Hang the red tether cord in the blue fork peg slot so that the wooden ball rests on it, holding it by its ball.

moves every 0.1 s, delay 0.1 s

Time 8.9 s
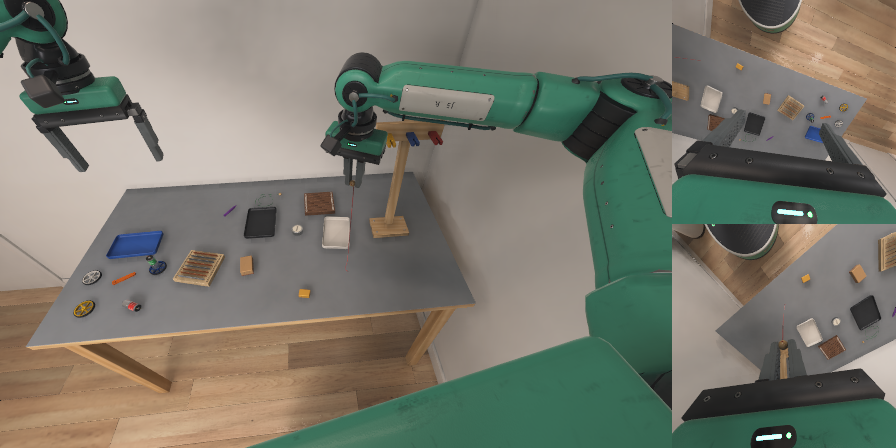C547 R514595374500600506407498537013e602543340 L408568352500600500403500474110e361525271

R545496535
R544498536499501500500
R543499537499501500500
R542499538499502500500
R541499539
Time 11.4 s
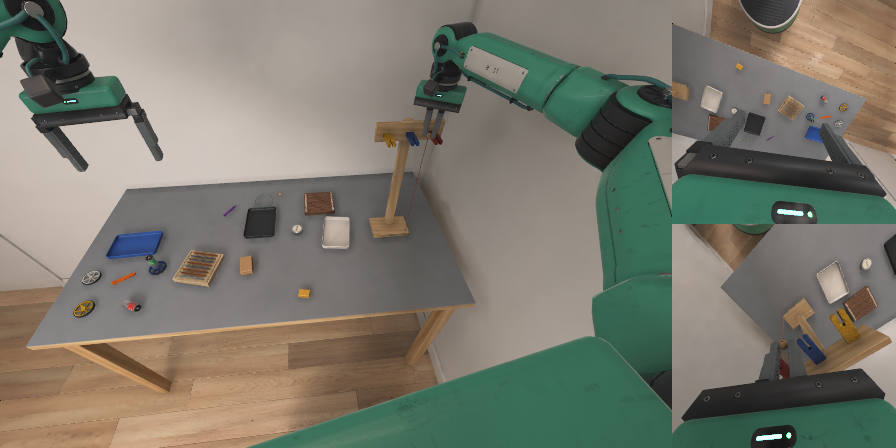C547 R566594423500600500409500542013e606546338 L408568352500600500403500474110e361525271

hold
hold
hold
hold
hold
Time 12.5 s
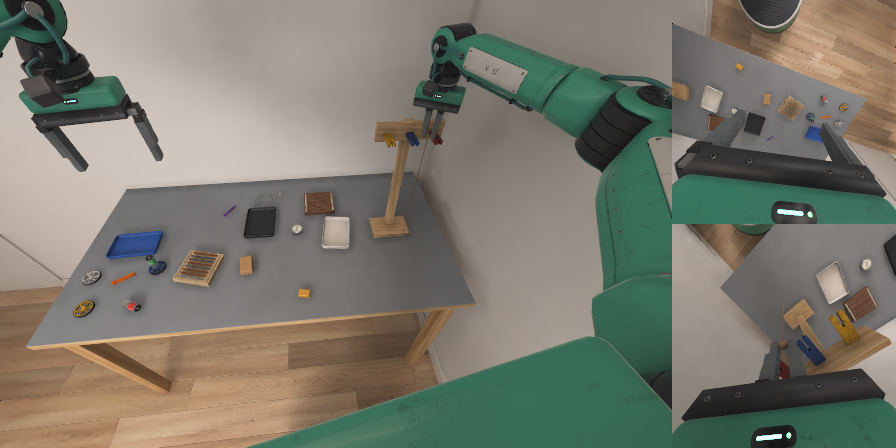C547 R565595423500600500409500542013e606546338 L408568352500600500403500474110e361525271

R490513503
R491511508
R494506510
R496502510
R498499510
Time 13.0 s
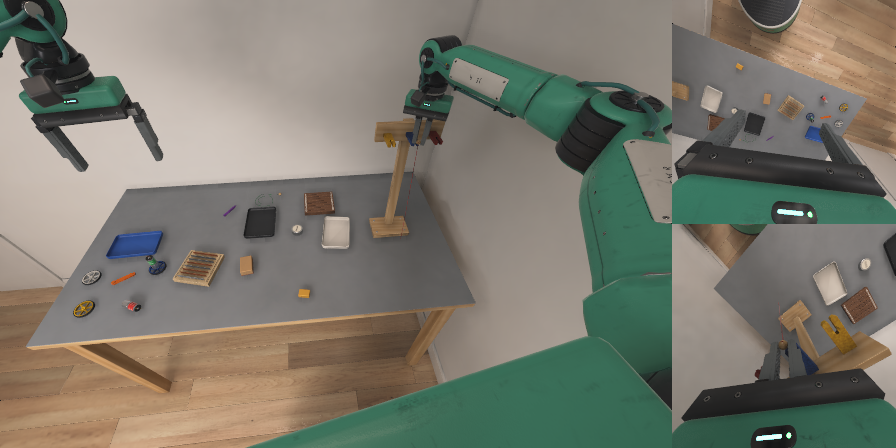C547 R560601426500600500409500542013e601548341 L408568352500600500403500474110e361525271

R499499510
R500499509
R499499509
R499500508
R499502506
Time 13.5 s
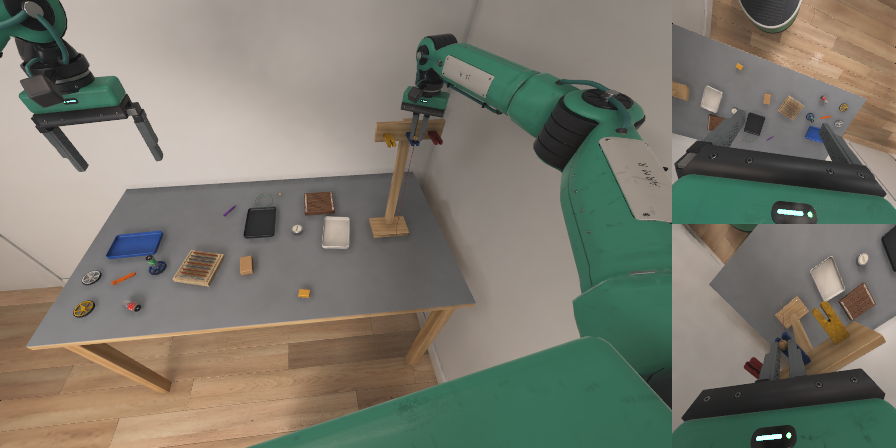C547 R560601432500600500409500542013e593549344 L408568352500600500403500474110e361525271

R500502503
R501502500
hold
hold
hold
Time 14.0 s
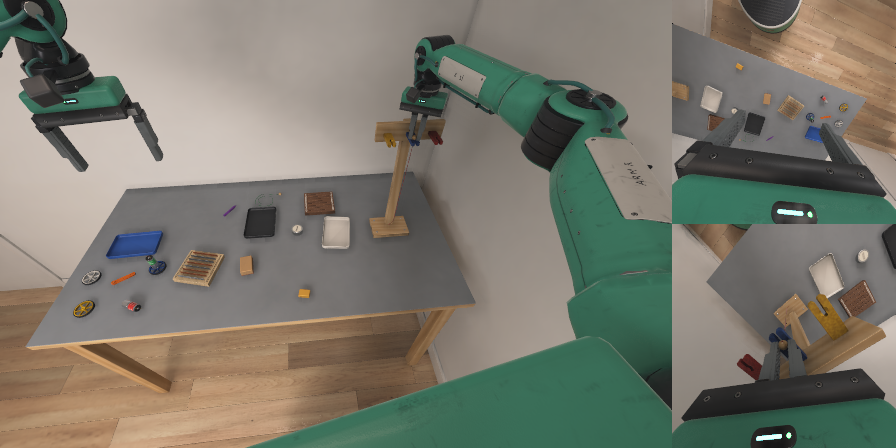C547 R560603434500600500409500542013e590550345 L408568352500600500403500474110e361525270

hold
hold
hold
hold
hold
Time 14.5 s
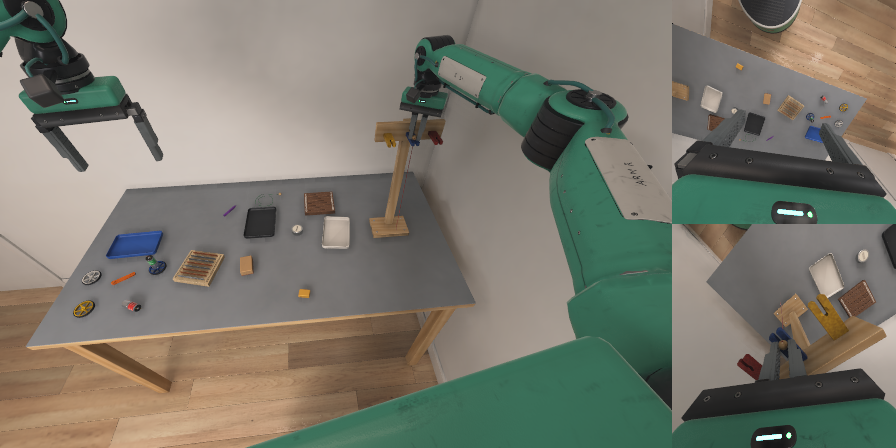C547 R560603434500600500409500542013e590550345 L408568352500600500403500474110e361525270

hold
hold
hold
hold
hold
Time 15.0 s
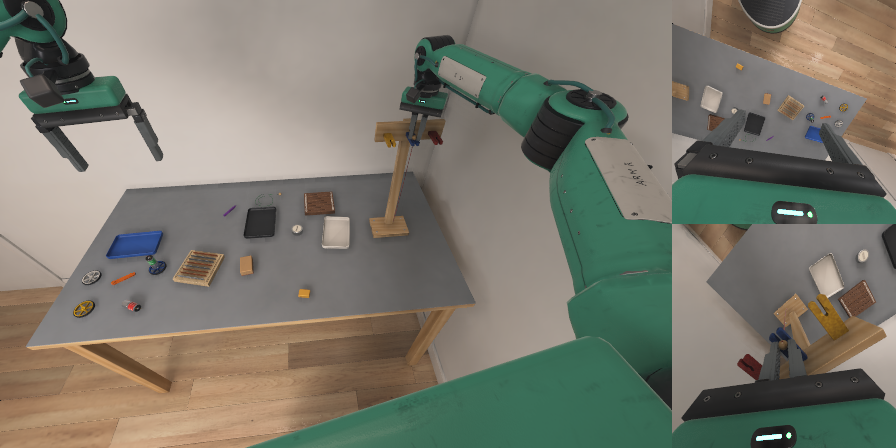C547 R560603434500600500409500542013e590550345 L408568352500600500403500474110e361525270

hold
R500499498500500500520
hold
hold
hold
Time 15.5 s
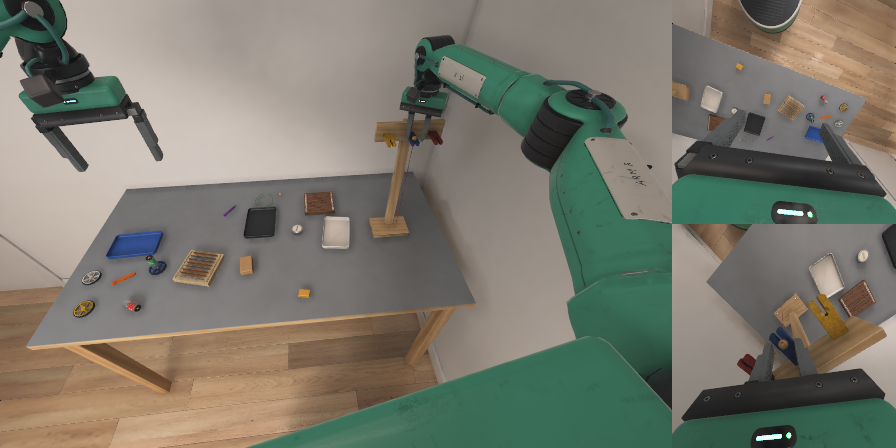C547 R560603434500600500409500542033e590550345 L408568352500600500403500474110e361525270

R499498497
R500495497
R500490497
R501482494
R501475489
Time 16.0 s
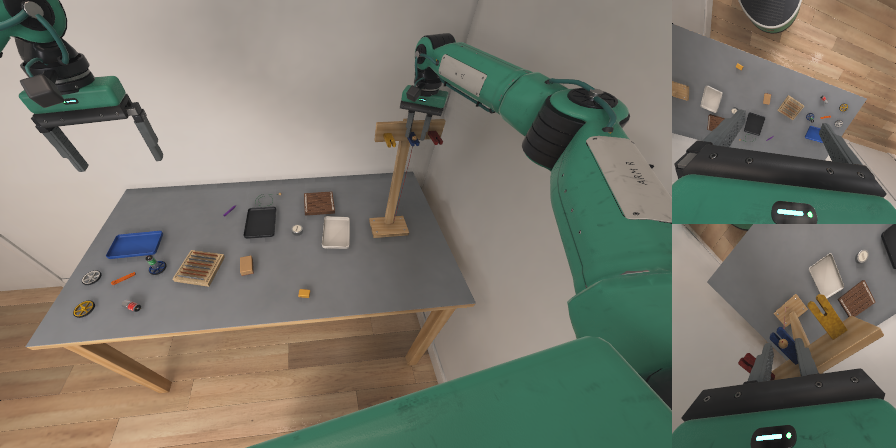C547 R560601434500600500409500542033e590549345 L408568352500600500403500474110e361525270

R502469483
R502468477
R503469473
R503473472
R502480478
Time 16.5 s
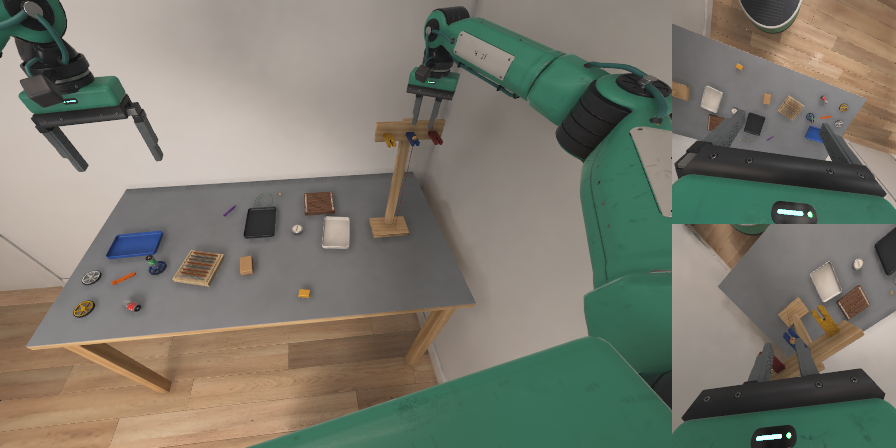C547 R561587425500600500409500542033e600542340 L408568352500600500403500474110e361525270

R501488485
R500494492
hold
R499499498
hold
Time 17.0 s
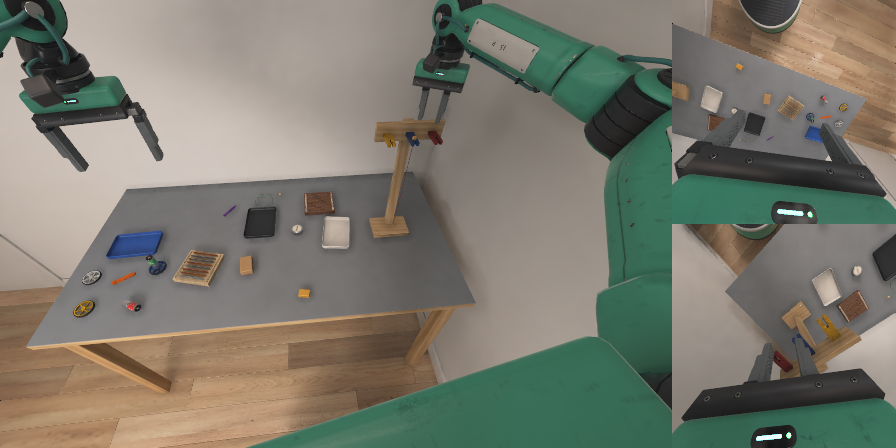C547 R561581419500600500409500542033e606540337 L408568352500600500403500474110e361525271

hold
R500499498
hold
hold
hold
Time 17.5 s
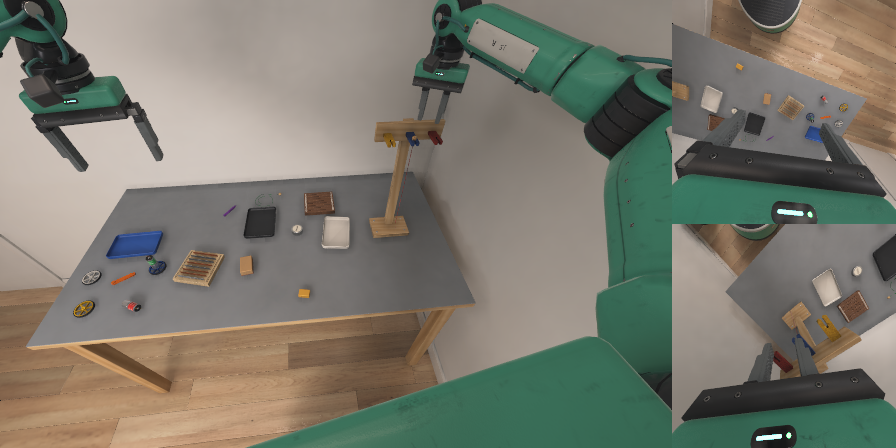C547 R561581419500600500409500542033e606540338 L408568352500600500403500474110e361525271

hold
hold
hold
hold
hold
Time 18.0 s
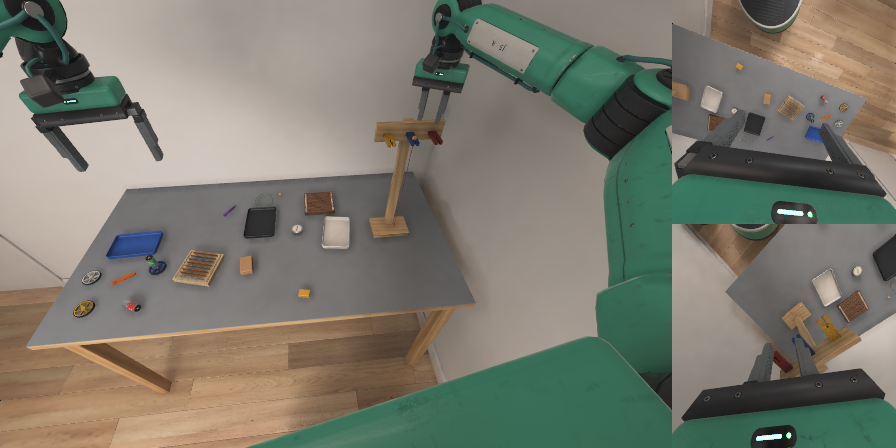C547 R561581419500600500409500542033e606540337 L408568352500600500403500474110e361525271

hold
hold
hold
hold
hold
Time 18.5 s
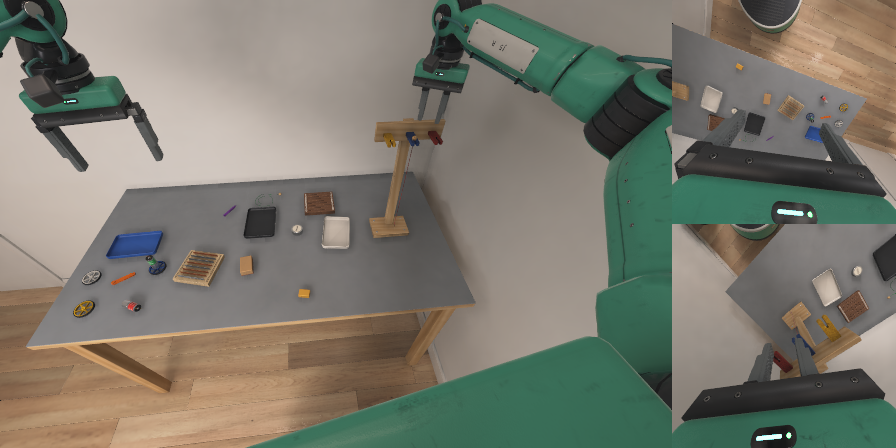C547 R561581419500600500409500542033e606540337 L408568352500600500403500474110e361525271

done
